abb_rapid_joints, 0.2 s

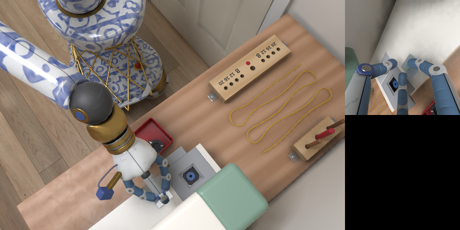R joints 52 59 77 97 93 -34 39, 714 10 109, 70 20 -69, -66 -18 -72, 24, tips 0 -20 147, 17 10 147, -17 10 147. Torso joints 399. Base. Camera 754 21 747, -29 12 -95, 38 92 0
MoveAbsJ [52.1,58.9,77.2,97.0,92.7,-34.0,39.1], vmax, fine, tool0;
g_MoveTo 24.0;
Set_thumb [0.0,-20.2,146.8];
Set_index [17.3,9.7,146.8];
Set_middle [-17.3,10.2,146.6];
Set_torso [398.9];
Set_base [0.0,0.0,0.0];

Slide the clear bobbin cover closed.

MoveAbsJ [51.3,59.4,76.2,96.6,91.5,-33.5,39.9], vmax, fine, tool0;
g_MoveTo 24.2;
Set_thumb [0.0,-20.3,146.8];
Set_index [17.1,9.7,147.1];
Set_middle [-17.6,10.4,146.8];
Set_base [-0.1,0.0,0.0];
